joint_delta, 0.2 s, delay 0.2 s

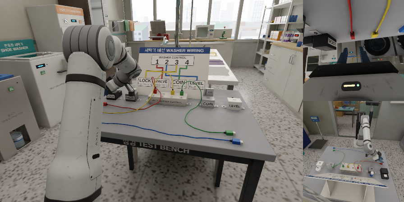R joints 1 25 91 57 64 77, 655 160 65, 19 75 -64, -97 25 0, 36. Torso joints 217. Camera -117 -192 373, 91 13 -40, 12 -99 -3

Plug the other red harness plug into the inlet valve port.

R522540547621520355500
